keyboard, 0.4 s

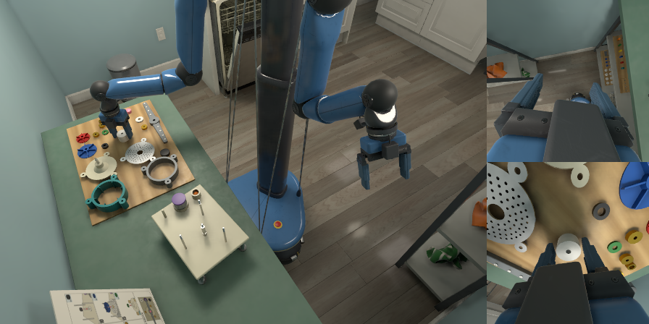R -535 898 894, 0 100 0, -100 0 10, 53. L 344 663 474, 22 88 -42, -97 15 -19, 94. Base. Camera 930, -3 78 63, 100 4 0

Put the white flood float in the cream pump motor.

R> x19
